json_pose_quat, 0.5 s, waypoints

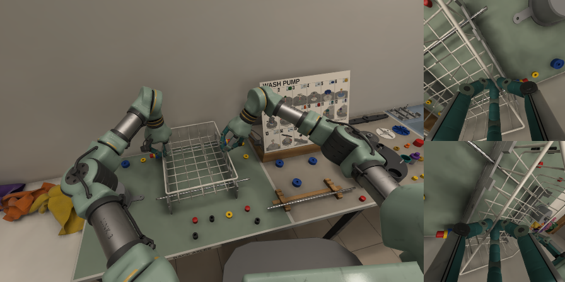R 590 102 1004, -9 49 -87, -16 85 50, 1, tips 0 -12 146, 6 4 146, -6 4 146. L 582 344 1003, 0 0 -100, -19 98 0, 2, tips 0 13 146, 6 -3 145, -6 -3 146. Base. Camera 42 176 1571, 72 -3 -69, -6 -100 -2
{"right": {"position": [0.590, 0.102, 1.004], "rotation": [0.023, 0.090, -0.962, -0.257], "gripper": 0.001, "thumb": [0.000, -0.012, 0.146], "index": [0.006, 0.004, 0.146], "middle": [-0.006, 0.004, 0.146]}, "left": {"position": [0.582, 0.344, 1.003], "rotation": [0.000, 0.096, -0.995, 0.001], "gripper": 0.002, "thumb": [0.000, 0.013, 0.146], "index": [0.006, -0.003, 0.145], "middle": [-0.006, -0.003, 0.146]}, "base": [0.000, 0.000, 0.000]}

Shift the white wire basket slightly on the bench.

{"right": {"position": [0.591, 0.099, 1.005], "rotation": [0.027, 0.096, -0.961, -0.257], "gripper": 0.000, "thumb": [0.000, -0.002, 0.141], "index": [-0.007, -0.004, 0.138], "middle": [0.005, -0.003, 0.138]}, "left": {"position": [0.580, 0.341, 1.005], "rotation": [0.001, 0.101, -0.995, 0.001], "gripper": 0.000, "thumb": [0.000, 0.004, 0.142], "index": [-0.005, 0.003, 0.138], "middle": [0.006, 0.003, 0.139]}}
